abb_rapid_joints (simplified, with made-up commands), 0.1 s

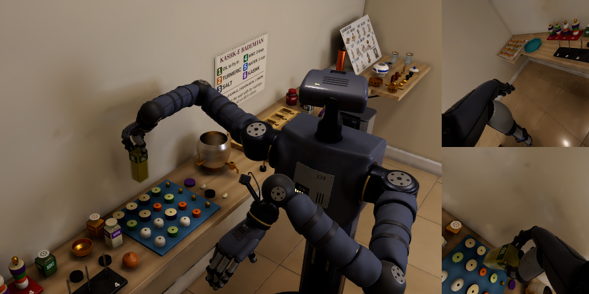R joints 72 111 -57 121 -114 115 -91, 259 -594 303, -17 0 -99, -2 -100 1, 44, tips 15 17 124, 23 76 125, 6 76 125, -10 43 56, -22 42 51. L joints 86 18 -54 99 60 -102 45, 546 15 367, 0 0 -100, -93 37 0, 96, tips 15 12 123, 21 -106 124, 4 -106 125, -13 -107 122, -28 -104 102. Torso joints 674. Base. Camera 1193 458 1192, -68 -50 -53, -60 80 1
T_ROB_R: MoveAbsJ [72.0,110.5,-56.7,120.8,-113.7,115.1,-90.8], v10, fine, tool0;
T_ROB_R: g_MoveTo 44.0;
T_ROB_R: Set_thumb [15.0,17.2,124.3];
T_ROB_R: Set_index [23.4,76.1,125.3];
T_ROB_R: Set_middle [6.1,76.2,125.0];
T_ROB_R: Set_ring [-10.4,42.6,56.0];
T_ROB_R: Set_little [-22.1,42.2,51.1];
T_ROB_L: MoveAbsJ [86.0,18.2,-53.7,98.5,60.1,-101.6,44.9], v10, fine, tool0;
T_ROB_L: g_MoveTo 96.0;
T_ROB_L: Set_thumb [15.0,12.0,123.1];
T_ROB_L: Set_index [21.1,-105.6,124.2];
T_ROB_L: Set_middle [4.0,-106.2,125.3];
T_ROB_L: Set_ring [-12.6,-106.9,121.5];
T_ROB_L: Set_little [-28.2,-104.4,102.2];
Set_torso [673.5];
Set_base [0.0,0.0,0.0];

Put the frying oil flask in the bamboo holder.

T_ROB_R: MoveAbsJ [72.2,110.9,-56.6,121.1,-113.5,115.1,-91.0], v200, fine, tool0;
T_ROB_R: g_MoveTo 29.5;
T_ROB_R: Set_thumb [17.3,49.1,115.2];
T_ROB_R: Set_index [21.8,58.4,121.4];
T_ROB_R: Set_middle [5.6,59.7,120.0];
T_ROB_R: Set_ring [-10.6,42.8,55.7];
T_ROB_R: Set_little [-21.7,42.2,51.1];
T_ROB_L: MoveAbsJ [86.0,18.3,-53.6,99.0,60.2,-101.9,45.2], v200, fine, tool0;
Set_base [-38.7,0.0,0.0];
